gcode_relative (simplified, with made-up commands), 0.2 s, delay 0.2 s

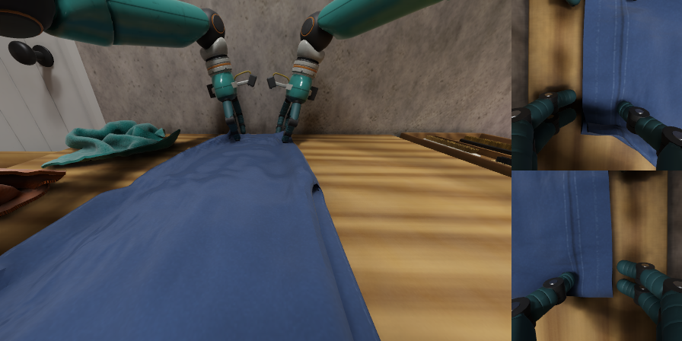R 662 -81 820, 0 24 -97, 100 -1 0, 45, tips 0 -32 145, 12 30 146, -12 30 146. L 664 49 825, 0 -23 -97, -100 1 0, 44, tips 0 31 146, 12 -30 147, -12 -30 147. Base. Head 0 26. Camera 187 0 938, 90 0 -44, 0 -100 0

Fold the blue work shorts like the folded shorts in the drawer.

T1 G91 G1 X-0.1 Y0.7 Z-0.5 A0.0 B0.0 C0.0 S45.1
T2 G91 G1 X-0.2 Y-0.1 Z-2.5
